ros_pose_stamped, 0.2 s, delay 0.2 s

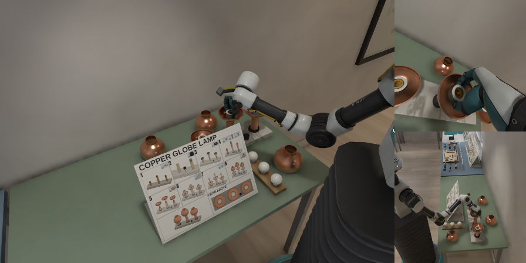R 526 -401 195, 0 1 -100, 59 -80 -1, 35, tips 15 21 124, 24 71 126, 6 70 126, -10 41 57, -21 41 52. Base. Camera 314 513 857, 30 -71 -64, -94 -35 -5
pose: {position: {x: 0.5256, y: -0.4008, z: 0.1945}, orientation: {x: -0.950, y: -0.312, z: -0.004, w: 0.005}}
gripper: {position: 0.0349}
thumb: {thumb_x: 0.0151, thumb_y: 0.0209, thumb_z: 0.1242}
index: {index_x: 0.0240, index_y: 0.0710, index_z: 0.1255}
middle: {middle_x: 0.0058, middle_y: 0.0705, middle_z: 0.1256}
ring: {ring_x: -0.0095, ring_y: 0.0410, ring_z: 0.0571}
little: {little_x: -0.0214, little_y: 0.0412, little_z: 0.0520}
base: {forward: 0.0000, left: 0.0000, turn_left: 0.000}

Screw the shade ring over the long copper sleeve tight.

pose: {position: {x: 0.5257, y: -0.4002, z: 0.1945}, orientation: {x: -0.986, y: 0.169, z: 0.001, w: -0.002}}
gripper: {position: 0.0203}
thumb: {thumb_x: 0.0178, thumb_y: 0.0434, thumb_z: 0.1182}
index: {index_x: 0.0222, index_y: 0.0580, index_z: 0.1223}
middle: {middle_x: 0.0055, middle_y: 0.0581, middle_z: 0.1214}
ring: {ring_x: -0.0101, ring_y: 0.0422, ring_z: 0.0560}
little: {little_x: -0.0211, little_y: 0.0411, little_z: 0.0520}
